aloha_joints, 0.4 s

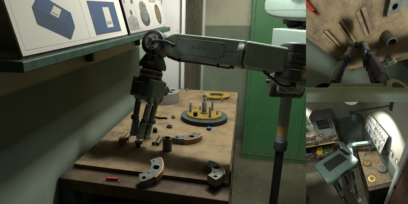R joints -60 107 82 102 88 89 106, 775 89 918, 27 15 -95, -50 86 0, 26. Torso joints 584. Camera 995 932 1244, -28 -92 -27, -95 30 -1
[-1.042, 1.876, 1.429, 1.780, 1.543, 1.550, 1.851, 0.22, 0.584]

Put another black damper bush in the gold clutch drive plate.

[-1.039, 1.856, 1.457, 1.781, 1.569, 1.528, 1.849, 0.22, 0.584]
